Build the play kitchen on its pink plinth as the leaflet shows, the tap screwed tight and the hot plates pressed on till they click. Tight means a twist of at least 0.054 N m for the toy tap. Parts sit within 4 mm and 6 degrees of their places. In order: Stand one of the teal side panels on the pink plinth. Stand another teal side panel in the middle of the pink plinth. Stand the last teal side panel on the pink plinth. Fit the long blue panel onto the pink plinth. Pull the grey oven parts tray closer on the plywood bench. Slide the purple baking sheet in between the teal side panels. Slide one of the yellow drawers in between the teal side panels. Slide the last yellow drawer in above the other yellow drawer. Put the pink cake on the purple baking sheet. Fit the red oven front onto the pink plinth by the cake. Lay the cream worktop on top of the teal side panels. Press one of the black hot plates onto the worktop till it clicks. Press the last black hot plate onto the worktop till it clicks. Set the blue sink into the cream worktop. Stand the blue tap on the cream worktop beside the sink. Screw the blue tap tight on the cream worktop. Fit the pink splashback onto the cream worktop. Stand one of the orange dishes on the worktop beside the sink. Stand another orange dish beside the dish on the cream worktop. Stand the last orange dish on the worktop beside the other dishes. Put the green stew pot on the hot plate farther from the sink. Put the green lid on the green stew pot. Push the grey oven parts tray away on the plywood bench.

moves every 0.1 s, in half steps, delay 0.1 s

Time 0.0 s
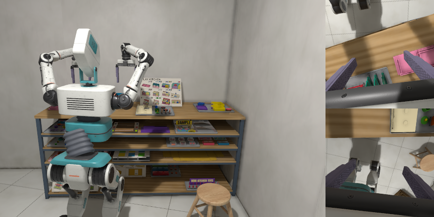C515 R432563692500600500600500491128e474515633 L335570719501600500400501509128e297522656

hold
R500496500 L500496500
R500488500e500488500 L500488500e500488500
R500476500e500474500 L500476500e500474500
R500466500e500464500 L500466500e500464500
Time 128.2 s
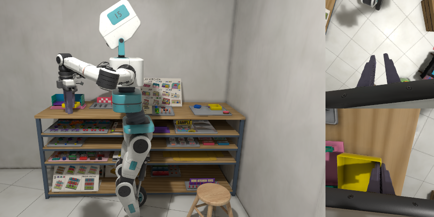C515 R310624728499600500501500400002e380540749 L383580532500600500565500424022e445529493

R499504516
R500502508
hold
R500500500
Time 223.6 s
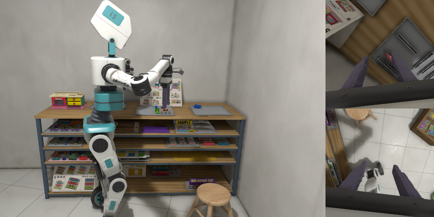C515 R508580581500600500480500402070e478540518 L414597807500600500443500418062e355532761

L564468478500508500500
L578462475500510500500
L587462471500512500500
L592474468500512500500
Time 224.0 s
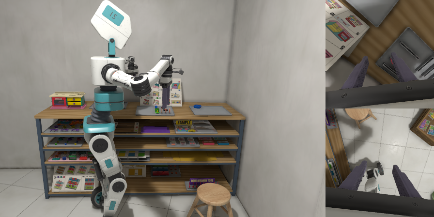C515 R508580581500600500480500402070e478540518 L428590803500600500438500422062e363532766

L594494467500510500500
L592518468500510500500
L588538470500512500500
L588546470500512500500
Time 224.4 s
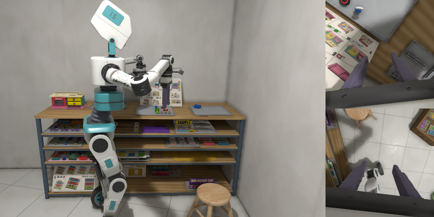C515 R508580581500600500480500402070e478540518 L448588797499600500431500427062e380534771

L588546470500510500500
L588544470501510499500e575508502
L588544470501512499500
L588544470500512497500
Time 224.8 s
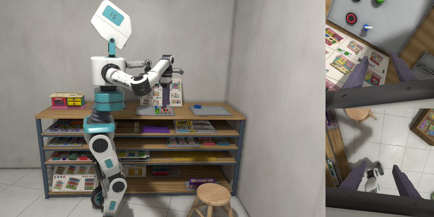C515 R508580581500600500480500402070e478540518 L468599790499600500426499433062e396537772

L588546470500510497500
L588544470501510499500
L587544471501510499500
L580542473501510499500
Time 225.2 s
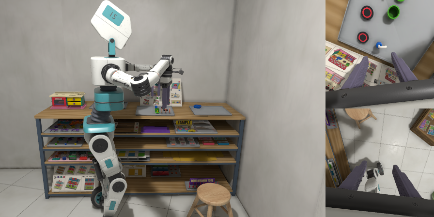C515 R508580581500600500480500402070e478540518 L488609784499600500420499440062e415540769

L568536476501510499500
L550526484
L531516490501504499500
L515506495
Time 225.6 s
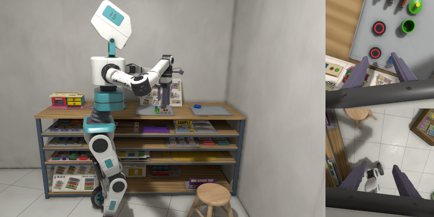C515 R509580581500600500480500402070e478540518 L503616779499600500417499445062e431544762

hold
hold
hold
hold
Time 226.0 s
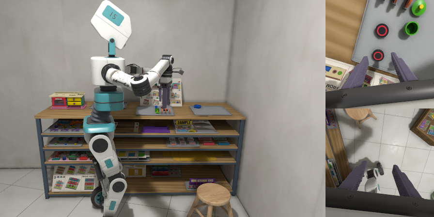C515 R508580581500600500480500402070e478540518 L505617779500600501416500446062e433544761

hold
L499500501
hold
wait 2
L500514506
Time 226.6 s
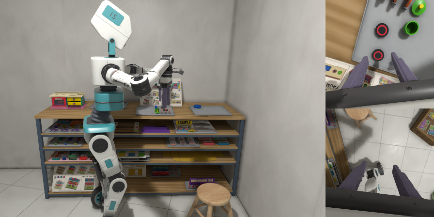C515 R508580581500600500480500402070e478540518 L505617779500600501416500446062e432544761

L500528511
L499544516
L498554520499502499500
L499556516
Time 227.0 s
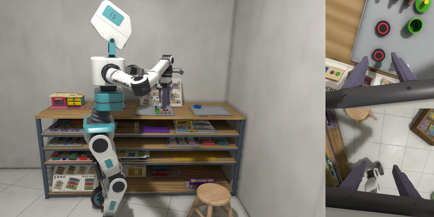C515 R508580581500600500480500402070e478540518 L505623781500600500416500446062e433547760

L500548508
L500536503
L500528500
L500514500
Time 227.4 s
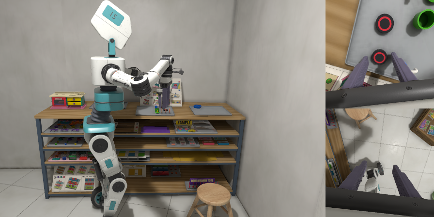C515 R508580581500600500480500402070e478540518 L505634783500600500415500447062e436551758

L501504501
hold
L500500500500500500460
L500500500500500500460
L500500500500500500460
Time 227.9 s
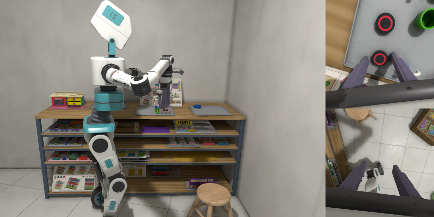C515 R508580581500600500480500402070e478540518 L505636783500600500415500447062e436552758

hold
L500500500500500500460
L500500500500500500490
L500500500500500500490
L500500500500500500490
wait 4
L500486500
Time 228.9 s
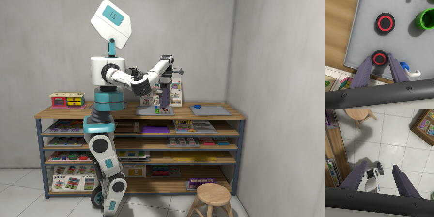C515 R508580581500600500480500402070e478540518 L505636783500600500415500447043e436552758

L500470500
L496444502
L486424503
L458430507499498501500
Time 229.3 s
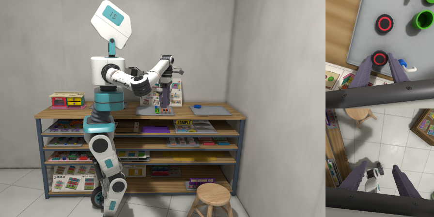C515 R508580581500600500480500402070e478540518 L504629784500600500415500447043e434549760

L428448512499496501500
L407468517499496501500
L396480521499496501500
L393486521499494501500
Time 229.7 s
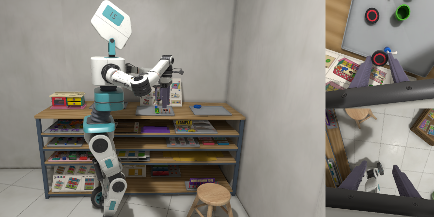C515 R508580581500600500480500402070e478540518 L490617786500600501417501445043e417543768

L395486519499494501500
L395486519499494501500
L393484521499494501500
L393484521497494500500
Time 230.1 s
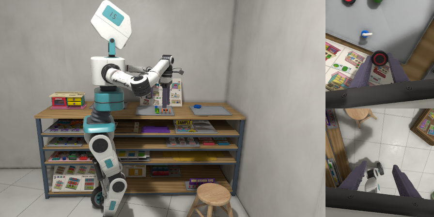C515 R508580581500600500480500402070e478540518 L467613790500600501419501441043e394540772

L395486519499494501500
L395486519499496501500
L395484519499496501500
L396484521499494501500
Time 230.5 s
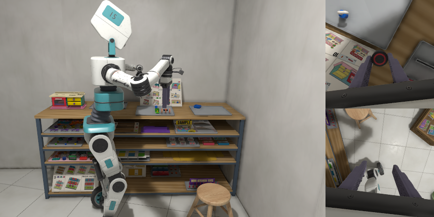C515 R508580581500600500480500402070e478540518 L443610794500600501421501438043e373534769

L396484521499494501500e425480469
L395484519499494501500e425488463
L395484519499494501500
L395484519499494501500
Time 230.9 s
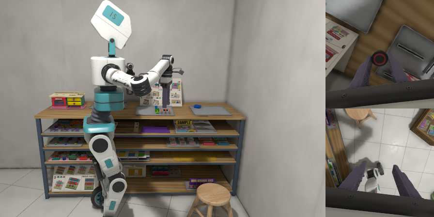C515 R508580581500600500480500402070e478540518 L420606798500600500424500435043e355529761

L396484521
L396484521501496501500
L396486521500494500500e452490455
L395484522500494500500e457496458
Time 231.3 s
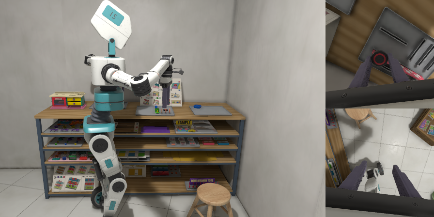C515 R508580581500600500480500402070e478540518 L397602801500600500427500432043e342525751

L396484521499494501500e465496462
L396484521500494503500e472498468
L396484521500494503500
L395484519500494500500
